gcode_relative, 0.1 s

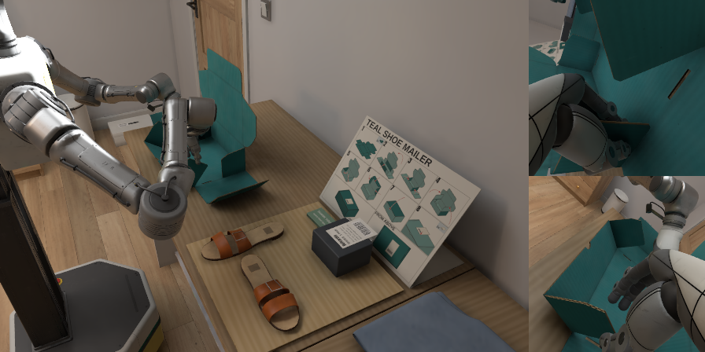R 477 -154 124, 7 0 -100, -6 100 0, 38, tips 14 24 134, 25 78 136, 7 78 135, -12 79 132. L 588 139 33, 52 2 -85, -4 100 0, 0, tips 17 -40 133, 29 -53 135, 6 -54 135, -12 -54 132. Base. Camera 163 -1292 857, 37 73 -57, 89 -45 0

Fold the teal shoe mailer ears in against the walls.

T1 G91 G1 X0.0 Y0.0 Z-9.2 A-0.1 B-0.2 C0.2 S38.1
